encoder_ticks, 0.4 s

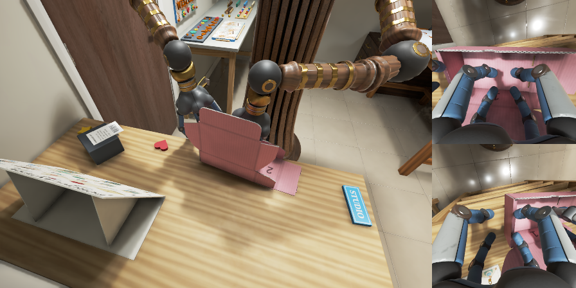R joints 55 93 -120 108 93 -47 12, 626 -255 878, 5 27 -96, 81 55 19, 66, tips 0 -43 179, 43 0 179, 0 43 179, -43 0 179. L joints 14 62 -83 84 65 -88 12, 664 -99 866, -2 -10 -99, -57 82 -7, 48, tips 0 34 179, 33 0 179, 0 -34 179, -34 0 178. Torso joints 376. Base. Camera 1153 -66 1396, -66 -18 -73, -26 96 0
2679,3109,682,3274,3107,1515,2186,66,0,-43,179,43,0,179,0,43,179,-43,0,179,2209,2753,1099,3000,2785,1049,2181,48,0,34,179,33,0,179,0,-34,179,-34,0,178,376,0,0,2048

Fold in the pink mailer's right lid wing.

2656,3107,663,3264,3081,1512,2218,76,0,-43,179,50,-1,183,-6,52,182,-43,0,179,2208,2724,1076,2957,2769,1102,2152,48,0,34,179,33,0,179,0,-33,179,-33,0,179,375,0,0,2048
